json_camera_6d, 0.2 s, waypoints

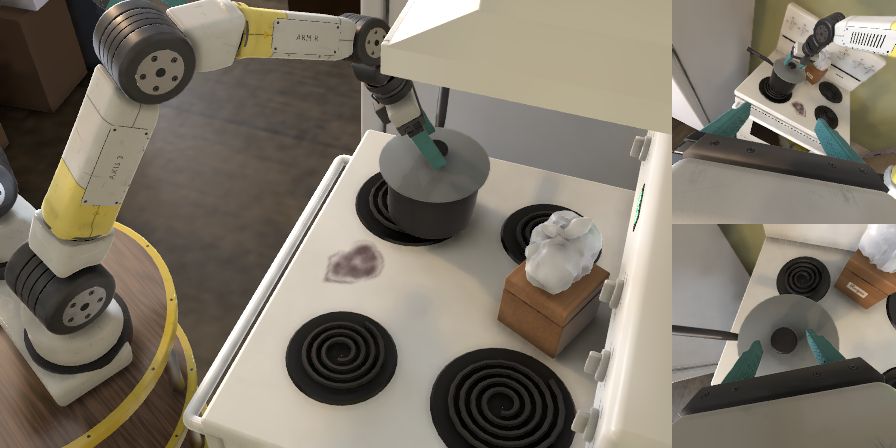R 168 -139 1363, 50 55 67, 13 72 -68, 76. L -284 -349 1316, 80 54 27, -15 61 -78, 110. Camera 1082, -3 -69 -72
{"right": {"position": [0.168, -0.139, 1.363], "rotation": [0.855, -0.432, -0.286, 0.134, 0.718, -0.683], "gripper": 0.076}, "left": {"position": [-0.284, -0.349, 1.316], "rotation": [0.582, -0.585, -0.565, -0.146, 0.608, -0.781], "gripper": 0.110}}

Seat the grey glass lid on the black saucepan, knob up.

{"right": {"position": [0.136, -0.181, 1.313], "rotation": [0.856, -0.426, -0.291, 0.126, 0.720, -0.683], "gripper": 0.076}, "left": {"position": [-0.284, -0.349, 1.316], "rotation": [0.581, -0.585, -0.565, -0.146, 0.608, -0.780], "gripper": 0.110}}
